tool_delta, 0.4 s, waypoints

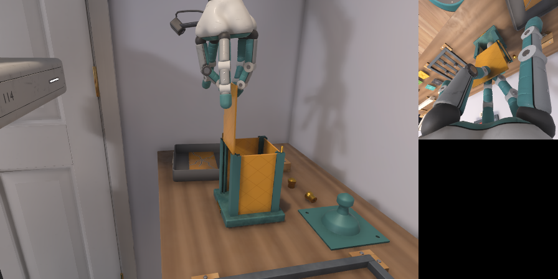R 40 79 493, 11 99 2, 98 -11 17, 0, tips 0 -7 145, 95 -30 143, 6 6 148, -6 7 148, -90 -29 145. Base. Camera 342, 0 34 94, 100 -1 0

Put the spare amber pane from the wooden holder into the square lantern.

R500492574500500500506t500517489i505498497m486485487r513484487l501501500
